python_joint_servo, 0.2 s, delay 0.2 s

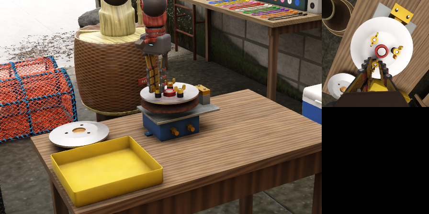R joints 25 32 20 79 0 49 -131, 634 -275 170, 0 0 -100, 96 27 0, 18. Torso joints 263. Base. Camera 1846 -1271 727, -71 59 -37, 65 76 -4
arm.servo_j([0.433, 0.551, 0.351, 1.383, 0.008, 0.853, -2.285])
arm.gripper.move(0.018)
torso.move(0.263)
base.move(0.000, 0.000, 0.000)

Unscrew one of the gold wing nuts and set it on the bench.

arm.servo_j([0.433, 0.546, 0.357, 1.383, 0.006, 0.845, -2.929])
arm.gripper.move(0.051)
